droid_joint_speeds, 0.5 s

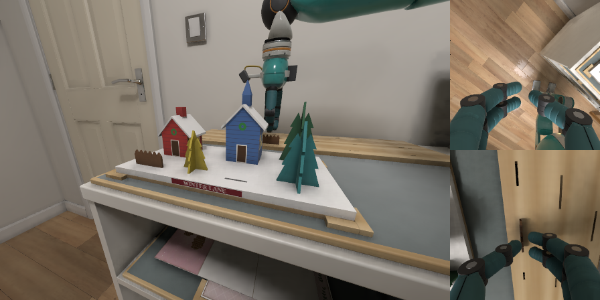R joints 115 72 -77 103 93 -88 90, 543 -221 69, 9 -6 -99, 84 -53 11, 8, tips 0 -13 145, 12 12 147, -12 12 147. L joints 132 97 -75 115 -64 103 -34, 421 313 211, 0 0 -100, 12 -99 0, 9, tips 0 14 146, 12 -12 146, -12 -13 147. Torso joints 356. Base. Head -13 17. Camera 183 -20 123, 93 -21 -29, -22 -98 0

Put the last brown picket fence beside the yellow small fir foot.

[-0.06, -0.02, -0.02, 0.02, -0.05, 0.06, 0.03, 0.90, 0.000, -0.006, 0.000, 0.000, 0.004, 0.000, 0.000, 0.005, 0.000, 0.00, 0.00, 0.00, 0.00, 0.00, 0.00, 0.00, 0.93, 0.000, 0.000, 0.000, 0.000, 0.000, 0.000, 0.000, 0.000, 0.000, 0.000, 0.000, 0.000, 0.000, 0.00, 0.00]
